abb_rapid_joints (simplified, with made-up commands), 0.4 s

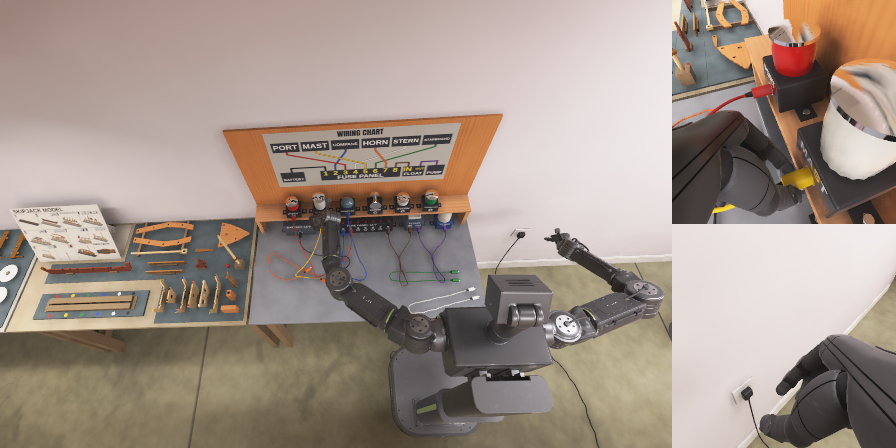R joints 87 78 -117 97 34 -39 137, 540 -474 96, 49 32 -81, 37 -92 -14, 12, tips 13 22 105, 13 57 106, 5 36 62, -9 33 56, -18 33 50. L joints 72 56 -76 55 54 -58 114, 656 540 161, 55 -21 -81, 1 -97 26, 5, tips 9 -28 105, 13 -53 107, 6 -38 53, -8 -36 47, -19 -35 42. Torso joints 753. Base. Camera -173 394 1538, 50 5 -87, -2 -100 -6
T_ROB_R: MoveAbsJ [86.8,77.7,-117.1,96.7,34.2,-39.2,137.4], v10, fine, tool0;
T_ROB_R: g_MoveTo 11.7;
T_ROB_R: Set_thumb [12.8,22.2,104.8];
T_ROB_R: Set_index [12.8,56.7,105.7];
T_ROB_R: Set_middle [5.1,36.2,62.1];
T_ROB_R: Set_ring [-8.6,33.4,55.7];
T_ROB_R: Set_little [-18.2,32.5,49.9];
T_ROB_L: MoveAbsJ [72.2,55.5,-75.9,54.9,54.1,-58.1,113.7], v10, fine, tool0;
T_ROB_L: g_MoveTo 4.6;
T_ROB_L: Set_thumb [9.0,-27.9,105.0];
T_ROB_L: Set_index [12.7,-52.6,107.0];
T_ROB_L: Set_middle [5.5,-37.7,53.2];
T_ROB_L: Set_ring [-8.2,-35.8,47.1];
T_ROB_L: Set_little [-18.6,-35.0,42.4];
Set_torso [753.0];
Set_base [0.0,0.0,0.0];

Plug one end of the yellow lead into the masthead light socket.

T_ROB_R: MoveAbsJ [86.8,77.9,-117.1,97.0,34.1,-39.2,137.5], v10, fine, tool0;
T_ROB_R: g_MoveTo 11.8;
T_ROB_R: Set_thumb [13.0,22.2,104.9];
T_ROB_R: Set_index [12.7,56.3,105.7];
T_ROB_R: Set_middle [5.1,36.3,61.8];
T_ROB_R: Set_ring [-8.7,33.4,55.7];
T_ROB_R: Set_little [-18.0,32.4,49.8];
T_ROB_L: MoveAbsJ [70.2,69.0,-74.6,73.9,56.4,-57.9,110.8], v200, fine, tool0;
T_ROB_L: g_MoveTo 15.1;
T_ROB_L: Set_thumb [11.9,-20.2,104.4];
T_ROB_L: Set_index [11.8,-58.4,106.0];
T_ROB_L: Set_middle [5.5,-36.7,56.7];
T_ROB_L: Set_ring [-8.2,-34.2,51.2];
T_ROB_L: Set_little [-18.1,-33.5,45.0];
Set_base [0.0,0.1,0.1];
